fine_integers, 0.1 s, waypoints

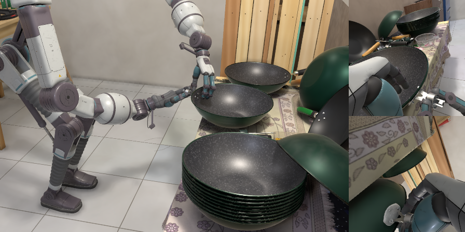R 624 94 639, 80 -29 52, 34 94 -1, 17, tips 21 39 152, 29 75 154, 6 78 154. L 678 116 643, -15 -26 -96, -68 72 -9, 74, tips 21 -11 153, 30 -105 154, 6 -105 155. Base. Camera 923 -1478 1347, -20 87 -46, 97 23 2
62372,9354,63891,1673,10148,-3249,1676,2142,3931,15245,2946,7507,15403,632,7787,15444,67814,11634,64251,10520,-26960,2717,7366,2148,-1075,15334,2985,-10477,15437,560,-10485,15465,0,0,0

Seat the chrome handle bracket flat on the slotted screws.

62434,9281,63998,1625,10101,-3232,225,2303,5455,14867,2884,6782,15183,688,6765,15028,67692,11204,63788,9053,-28502,4677,7350,2165,-1005,15313,2986,-10497,15437,565,-10478,15467,10,-3,-1
